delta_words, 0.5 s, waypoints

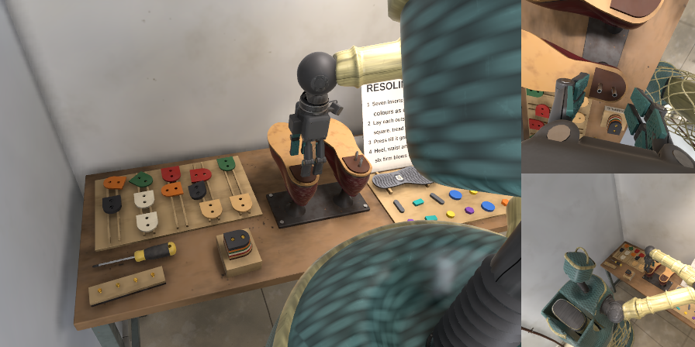R 132 603 717, 0 100 0, 26 0 -96, 71. Base. Camera 822, 2 67 74, 100 -3 0

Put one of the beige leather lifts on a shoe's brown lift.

R left 51 up 21 away 3 cw 12 close 1 B500500500
